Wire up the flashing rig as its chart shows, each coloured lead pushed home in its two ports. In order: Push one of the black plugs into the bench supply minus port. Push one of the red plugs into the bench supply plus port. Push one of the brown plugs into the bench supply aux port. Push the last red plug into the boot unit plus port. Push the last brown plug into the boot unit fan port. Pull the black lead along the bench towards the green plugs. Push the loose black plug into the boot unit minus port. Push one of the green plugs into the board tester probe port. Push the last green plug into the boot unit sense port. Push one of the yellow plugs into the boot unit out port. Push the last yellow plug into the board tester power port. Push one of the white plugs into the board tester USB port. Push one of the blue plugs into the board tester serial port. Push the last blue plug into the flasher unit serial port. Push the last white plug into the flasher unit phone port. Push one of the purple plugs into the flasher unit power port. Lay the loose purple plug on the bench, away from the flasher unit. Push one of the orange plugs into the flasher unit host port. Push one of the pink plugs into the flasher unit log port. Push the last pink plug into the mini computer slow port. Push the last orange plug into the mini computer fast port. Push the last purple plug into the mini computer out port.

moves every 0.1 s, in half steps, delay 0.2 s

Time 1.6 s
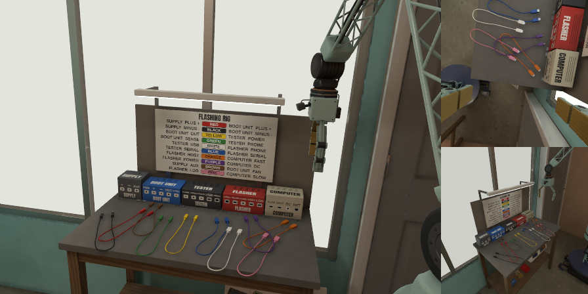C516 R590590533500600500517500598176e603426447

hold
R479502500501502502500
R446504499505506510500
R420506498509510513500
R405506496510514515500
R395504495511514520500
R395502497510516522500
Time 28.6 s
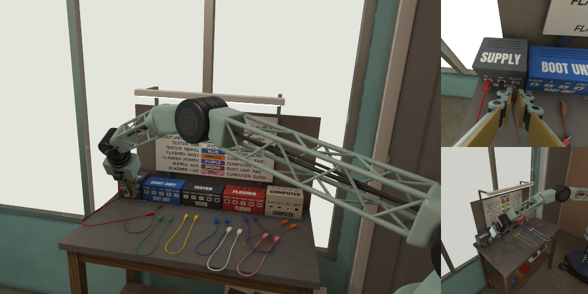C516 R408652594502581558598510482012e492542475

R501500504
R500500508
R502502509
R502502509
R502500509
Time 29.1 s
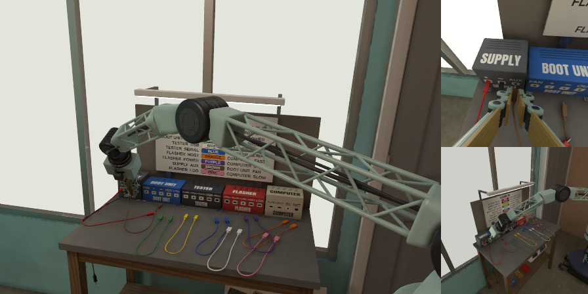C516 R408652595502582558598510482012e492543475

R502500509
R503500511
R504500514
R503500518
R504500522
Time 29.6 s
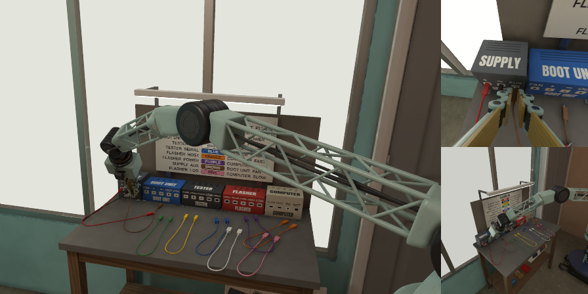C516 R409652597502582557598510482012e493545476

R504502524
R504502524504500501500
R503500520
R503500518
R502500509
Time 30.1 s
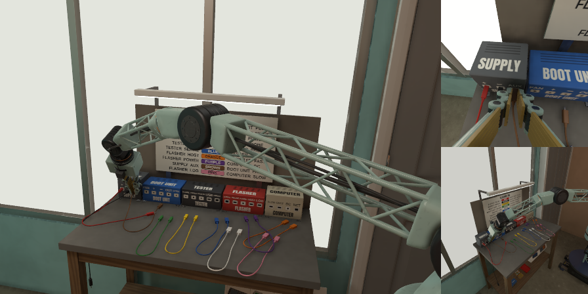C516 R409652599502583556598510482012e493548478

R500500500
hold
R503498503
hold
hold
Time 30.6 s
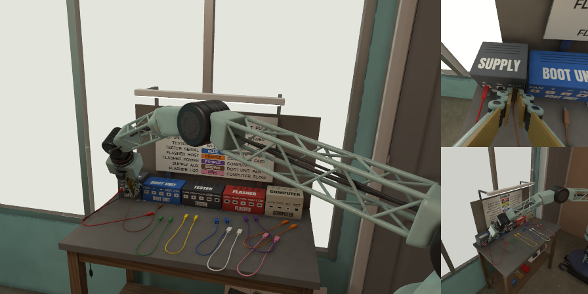C516 R409652599501582557598511482012e493545477

hold
R500500500500500500500
hold
hold
hold
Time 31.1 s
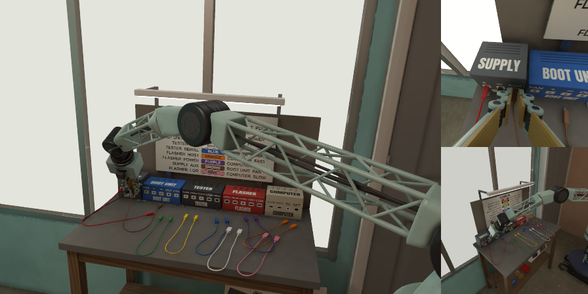C516 R409652599501582557598511483012e493545477

R500500500500500500510
R500500500500500500509
hold
R500500500
hold
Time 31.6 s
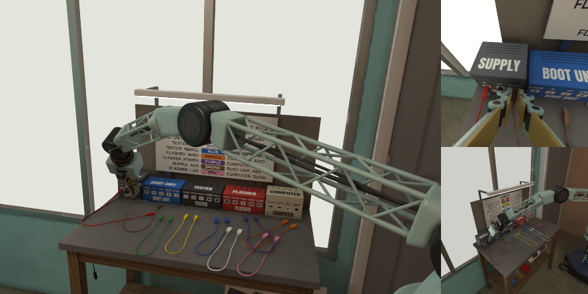C516 R409652599501582558598511482021e493545477

R503482497500502500500
R507456491501504498500
R518452472499508496500
R539480445498516493500
R554500428496522491500
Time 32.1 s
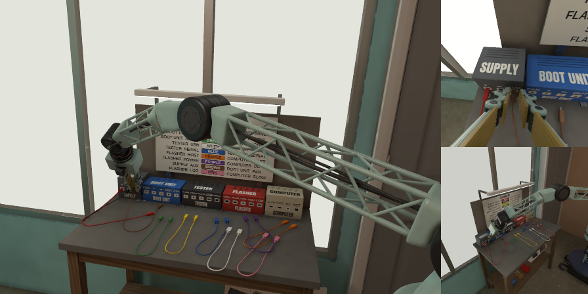C516 R411645596504581558597510480021e493537475

R557504423496526491500
R555508424495526490500
R554510428495524490500
R549508439495522490500
R537506450495520490500
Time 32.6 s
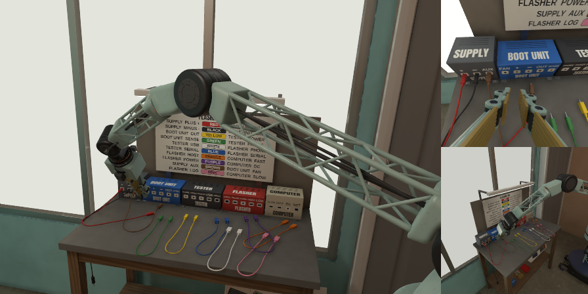C516 R425646576519581555592505461021e492521466

R523506469494514492500
R512504487
hold
hold
hold
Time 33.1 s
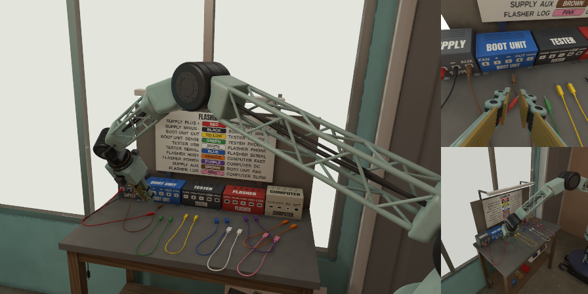C516 R431647568527582551588501453021e491519464

hold
hold
R498500501
hold
hold
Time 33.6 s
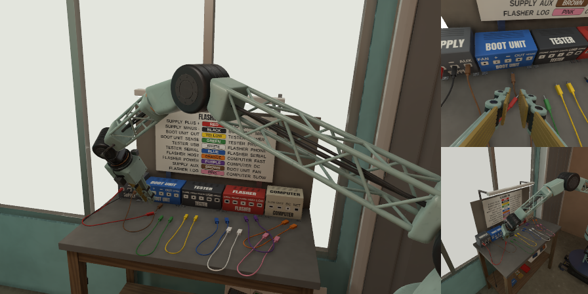C516 R431647569527582550588500452021e491520465

hold
hold
R500500500500502500503
R500502500500510500500
R498504501500520500500
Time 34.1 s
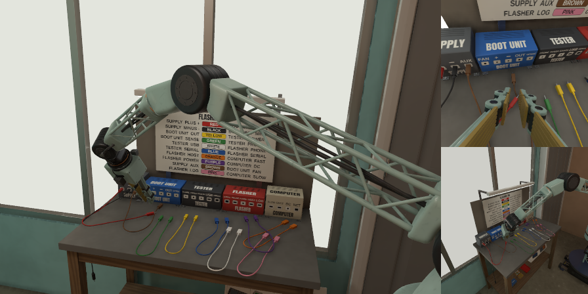C516 R431647569528582550588500452021e491521465

R496508501500528500500
R498510501500532500500
R497512503501532498500
R497516503501532498500
R500540500501522498500
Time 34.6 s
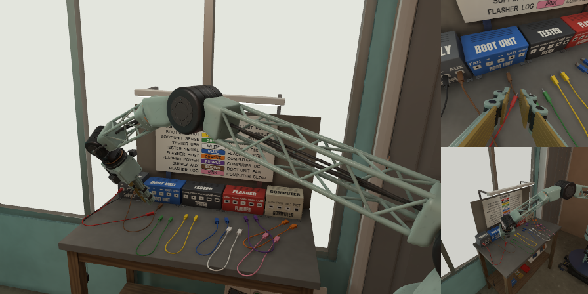C516 R430649569540583540571500429024e487540468

R502564499
R500564500503502497500
R500548500
R500524500
hold
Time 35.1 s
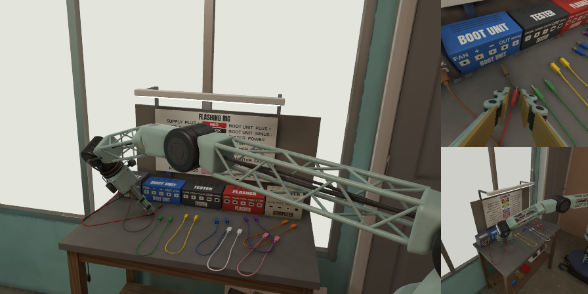C516 R430661569544582537565499424024e485563469

hold
hold
R500502500500500500476
hold
hold
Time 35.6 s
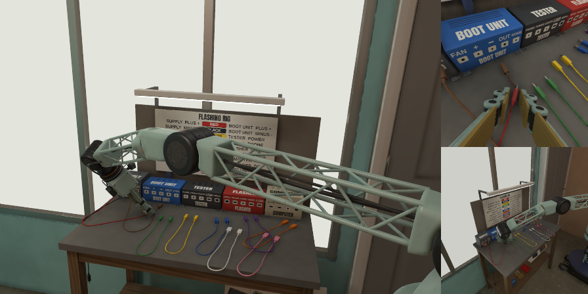C516 R430662569544582537565500424024e485564469

hold
hold
hold
R500488500
R500460500
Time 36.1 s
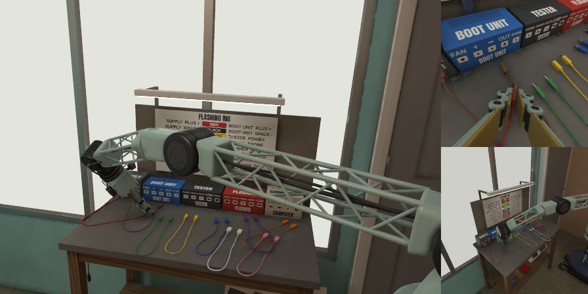C516 R430662569544582537565500424011e485564469

R499434502499498502500
R500420508499492502500
R500432515498484499500
R498462522498476499500
R496492528500470500500
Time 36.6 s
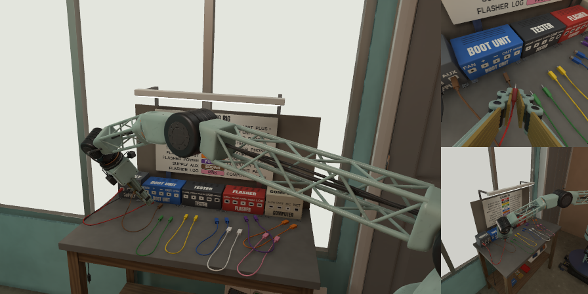C516 R429646571541582540570500429011e486546469

R494502527501466502500
R492500527501466502500
R494500527499466504500
R494502527499464504500
R496502528499464504500
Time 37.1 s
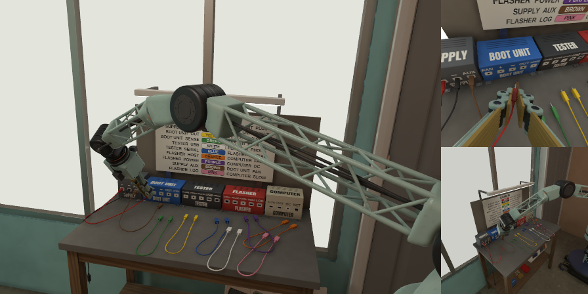C516 R428646578528581551588499453011e491530469

R496504528499466502500
R497512532499470502500
R499518531499478502500
R502524528499488502500
R502522521499494502500
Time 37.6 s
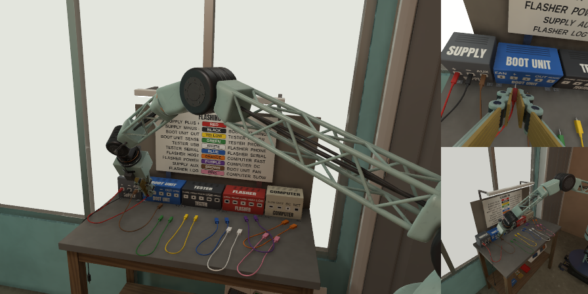C516 R428648587513582556598499479011e496522473

R501512511
hold
hold
hold
R501502504
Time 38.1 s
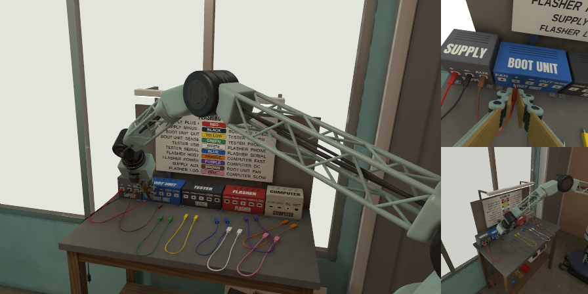C516 R428651589510582556598500482011e497524475

R502502509
R501502511499500502500
R502500509
R502500507
R502500507
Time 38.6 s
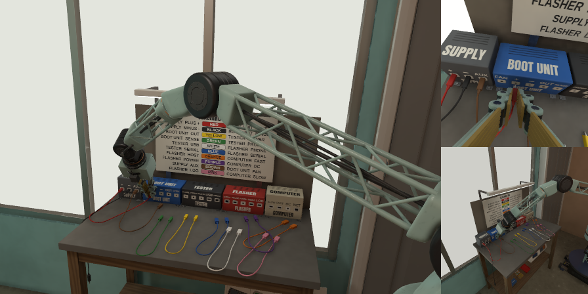C516 R428652592510582556598500482011e498525476

R503500511
R503500518
R505500520
R504500522
R505500524
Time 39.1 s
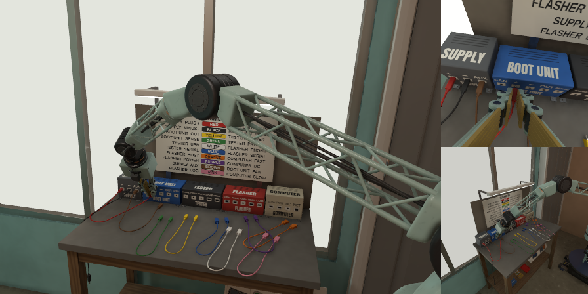C516 R429652594510583555598500482011e498527477

R505500526
R505500520
R503500518
R502500509
R499500502
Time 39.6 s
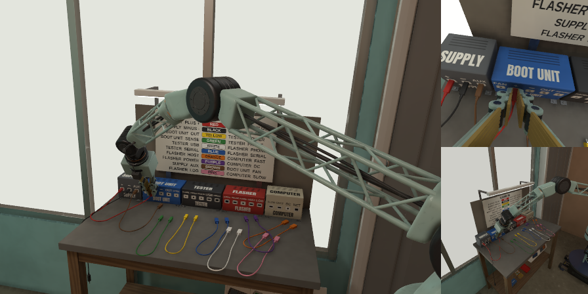C516 R429652595510583554598500482011e499529478

R500500500
R501500502501500498500
hold
hold
R500500500500500500500
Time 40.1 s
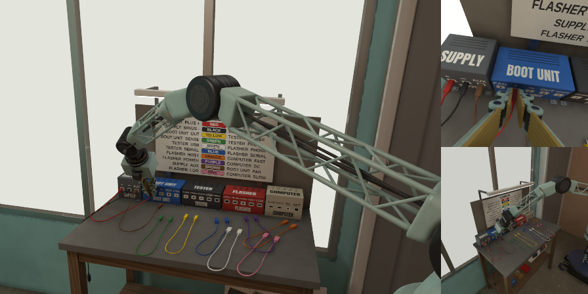C516 R429652595510583555598500482011e499528478

hold
hold
hold
hold
hold
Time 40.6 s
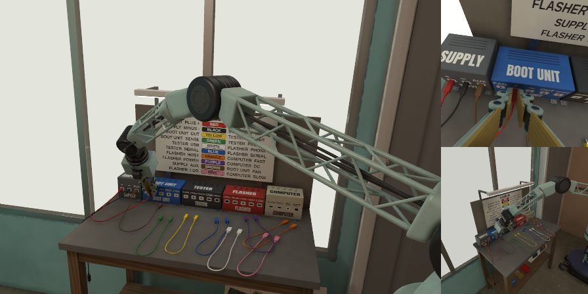C516 R429652595510582556598500482011e499528478

hold
hold
R498500499502500499511
hold
hold
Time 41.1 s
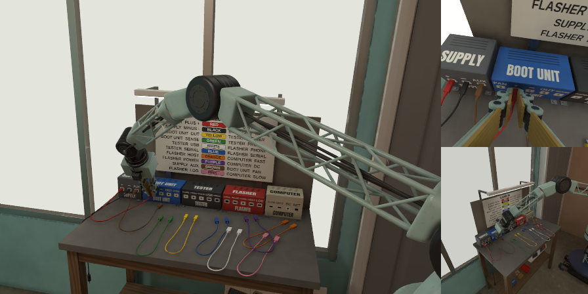C516 R429652595510582556598500482011e498528478

hold
R502494499500500500500
R505474495502502501500
R512458487504504499500
R529464473509508498500
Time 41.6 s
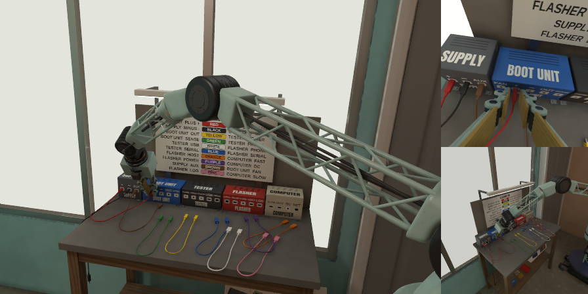C516 R429649594510582556598500482022e499526477

R540482462511514497500
R540494463510514495500
R529500471508512494500
R516502486
hold
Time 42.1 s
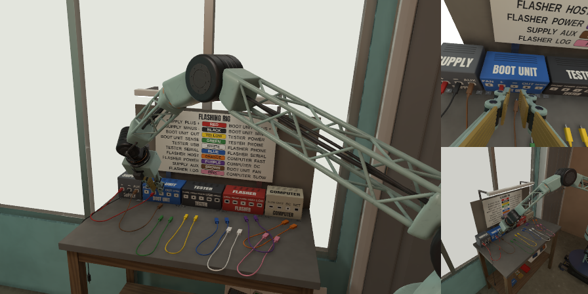C516 R438644586516577562596501473022e499513471

hold
hold
hold
hold
R501502498
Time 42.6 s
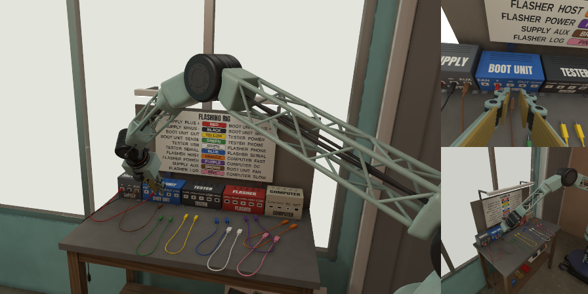C516 R439644586518577562596500472022e498514471

R502502499
hold
hold
hold
R499526502
R499554502
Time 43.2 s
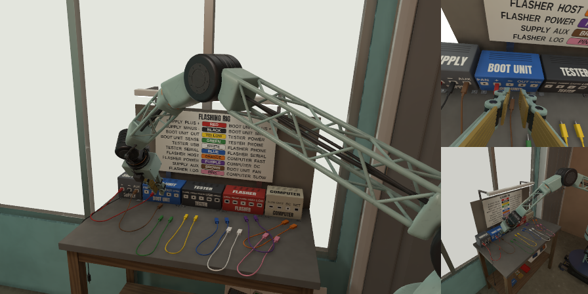C516 R439645586518577562596500472022e498514471

R499570502
R501562498
R498548499
R498536499
R500518500
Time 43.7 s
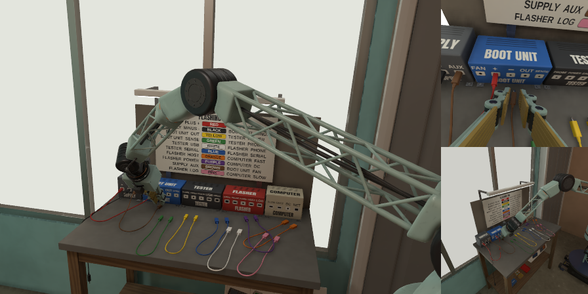C516 R439661586519577561596499471022e495525473

hold
hold
hold
R500502500500500500490
R500502500500500500490
R500502500500500500490
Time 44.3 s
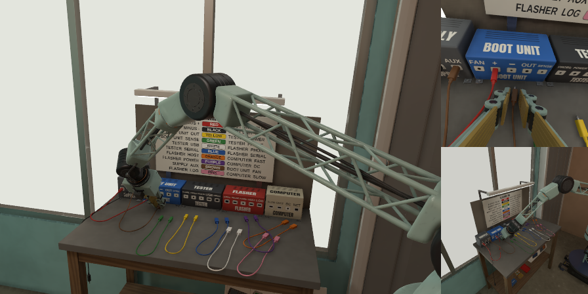C516 R439662586518576562596500471022e495526473

hold
R500500500500500500487
hold
hold
hold
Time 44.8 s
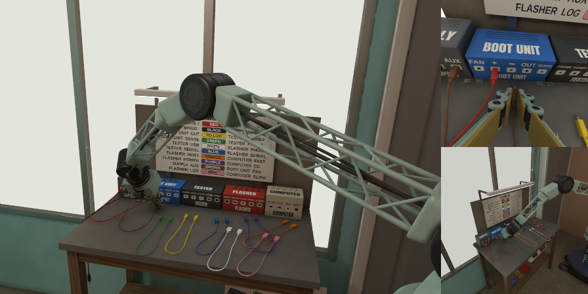C516 R439662586518576562596500471012e495526473

R499486502
R499458502
R494432500
R485420500498498499500
R462438504498494499500
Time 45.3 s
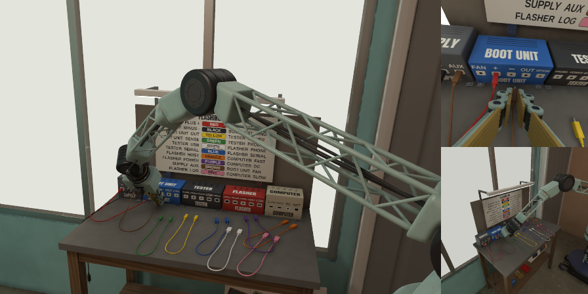C516 R438652586517576562596501472012e496520472

R431472507498490499500
R419506514501488498500
R428524519504488499500
R450526523
R476528524505494504500
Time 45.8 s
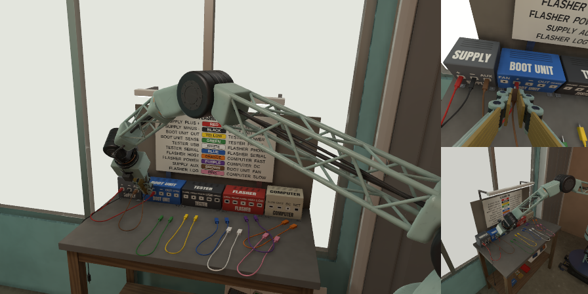C516 R421648589514578562598498480012e492529471

R494524519
R502512509
hold
hold
hold
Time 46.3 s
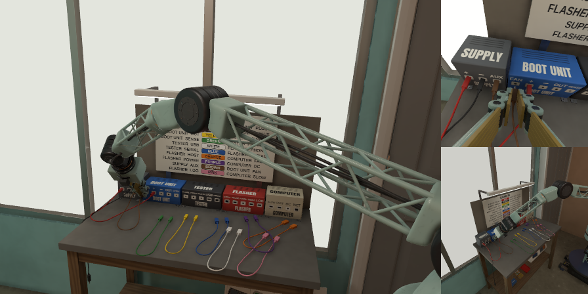C516 R419652592512576564598500482012e492534472

R501502504
R502502509
R502502509
R500500508
R500500506
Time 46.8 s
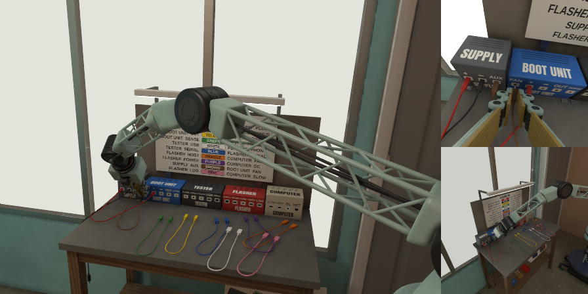C516 R420652593512577563598500482012e492536473

R502500509
R503500511
R502502515
R503502518
R505502520
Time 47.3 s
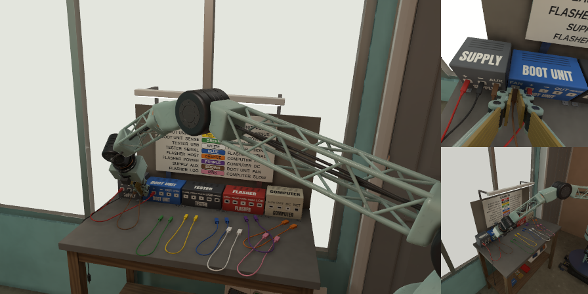C516 R420652595512577562598499481012e492537474

R504502524
R505502524504498501500
R505502520
R503502518
R501500511
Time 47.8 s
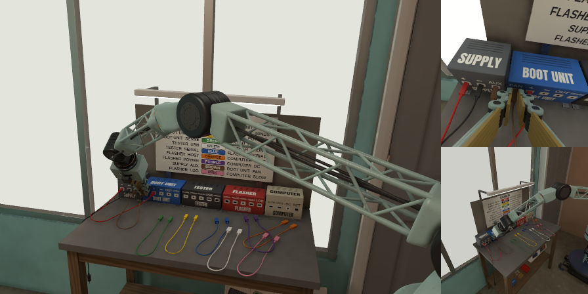C516 R420652596511577562598500482012e493538475

R499500502
R501502502
hold
R503500505
hold
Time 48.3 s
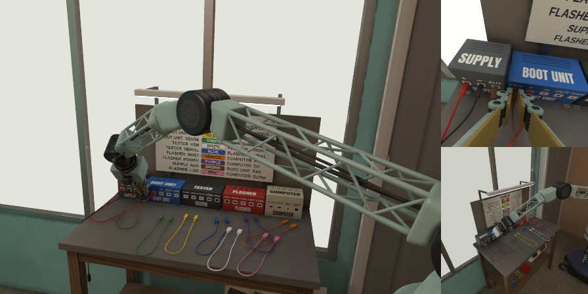C516 R420652596511577563598500482012e493537475

R500500500500500500500
hold
hold
hold
R500500500504500499500
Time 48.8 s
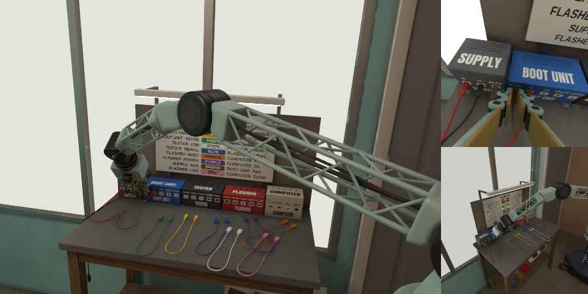C516 R420652596511578561598500482012e493537475

hold
hold
hold
R500500500502500499510
hold
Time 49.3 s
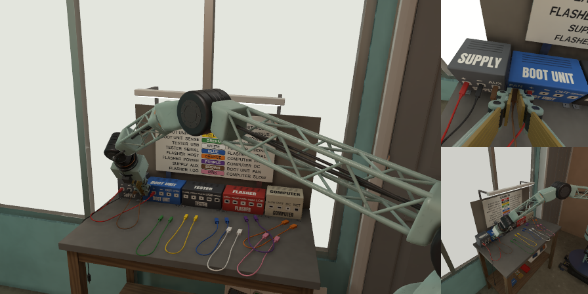C516 R420652596511577563598501482012e493537475

hold
hold
R498492499
R497464495501504502500
R491446489500510506500
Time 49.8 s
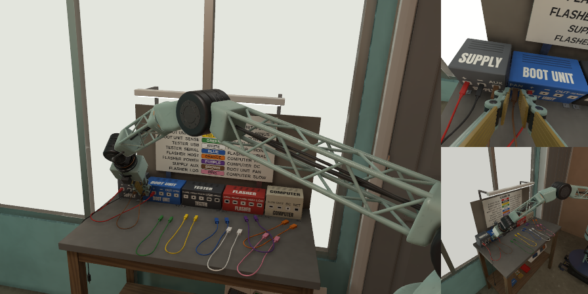C516 R420651596511577563598500482022e493537474

R476460481496516513500
R466488474494524521500
R463504471495528524500
R461504470497526524500
R458506471499526525500
